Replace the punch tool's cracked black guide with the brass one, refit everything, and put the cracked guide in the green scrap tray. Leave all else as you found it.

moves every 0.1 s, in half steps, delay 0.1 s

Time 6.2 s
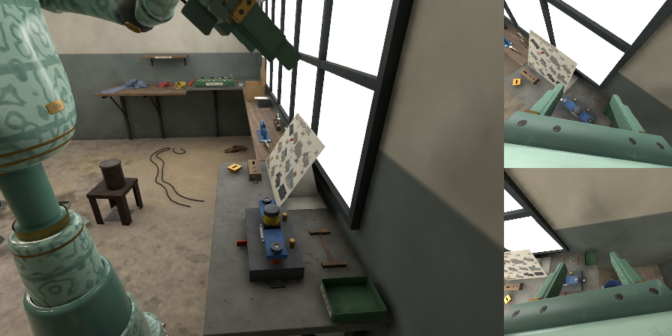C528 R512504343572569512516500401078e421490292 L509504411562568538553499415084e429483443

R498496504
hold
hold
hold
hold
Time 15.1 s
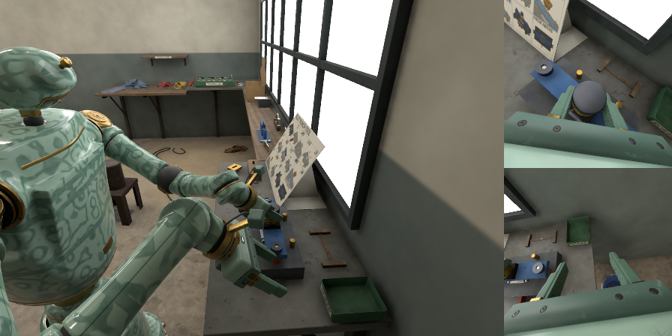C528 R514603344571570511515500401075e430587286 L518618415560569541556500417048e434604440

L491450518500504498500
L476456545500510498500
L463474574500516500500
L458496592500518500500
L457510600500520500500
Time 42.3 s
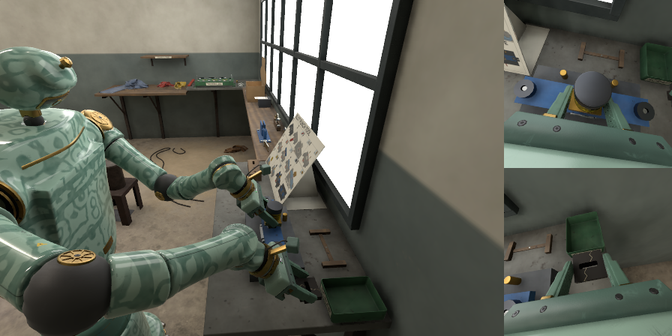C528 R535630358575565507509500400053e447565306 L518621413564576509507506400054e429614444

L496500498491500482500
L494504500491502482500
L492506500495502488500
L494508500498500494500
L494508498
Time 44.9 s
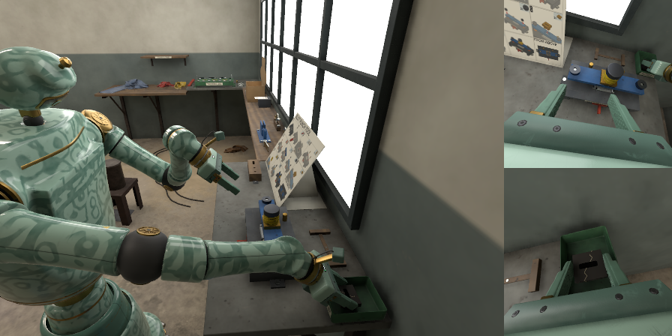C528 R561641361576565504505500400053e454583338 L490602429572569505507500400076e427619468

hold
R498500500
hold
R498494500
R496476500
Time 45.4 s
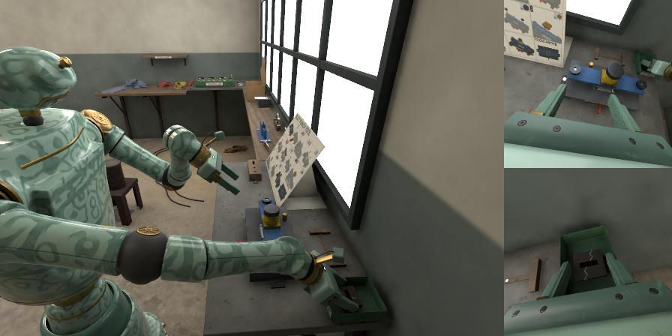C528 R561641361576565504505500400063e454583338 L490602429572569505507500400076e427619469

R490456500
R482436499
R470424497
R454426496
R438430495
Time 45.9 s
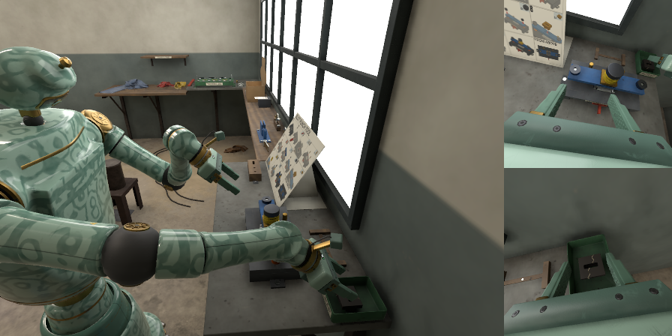C528 R558629361576565504505500400063e454572328 L490602429572569505507500400076e427619469

R428436495
R428442495e473436441
R438450497
R450458496
R470476497
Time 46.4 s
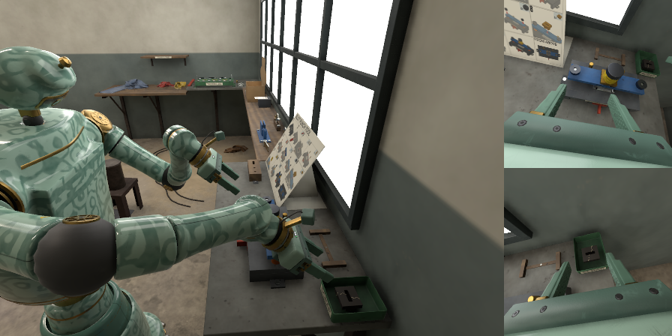C528 R541613360576564504505500400063e448555311 L490602429572569505507500400076e427619468

hold
R498500500
hold
hold
hold
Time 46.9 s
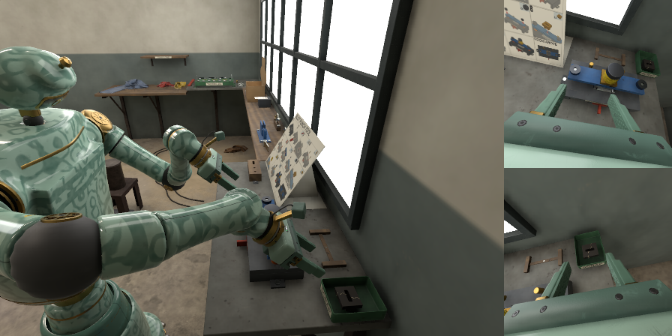C528 R537610360576565504505500400063e447553309 L490602429572569505507500400076e427619468

hold
hold
hold
hold
hold
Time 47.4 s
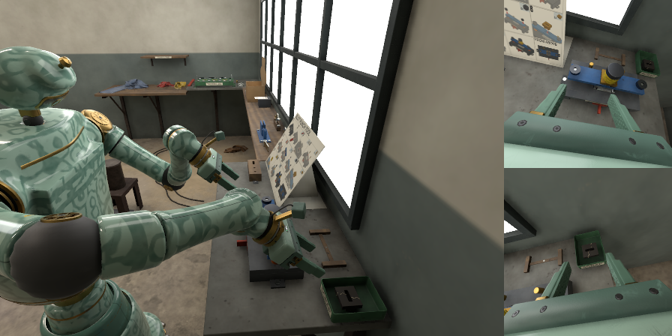C528 R537610360576565504505500400063e447553309 L490602429572569505507500400076e427619468

done
